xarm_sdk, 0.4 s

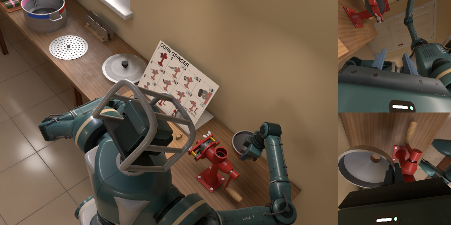R 514 -130 1004, -9 19 -98, -91 -41 0, 4. L 279 250 993, 1 -100 0, -52 -1 86, 46. Base. Camera -306 -402 2154, 49 42 -76, 74 -67 10
right.set_servo_cartesian([513.9, -130.4, 1003.9, 180.0, 12.1, -65.5])
right.set_gripper_position(30)
left.set_servo_cartesian([278.7, 250.4, 992.7, 89.8, -31.1, 0.9])
left.set_gripper_position(353)
base.move(0.0, 0.0, 0.0)

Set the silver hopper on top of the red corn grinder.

right.set_servo_cartesian([465.1, -113.2, 1096.1, 179.8, 12.5, -69.7])
right.set_gripper_position(0)
left.set_servo_cartesian([278.5, 250.4, 992.8, 89.9, -31.1, 0.9])
base.move(0.0, -0.2, 0.0)
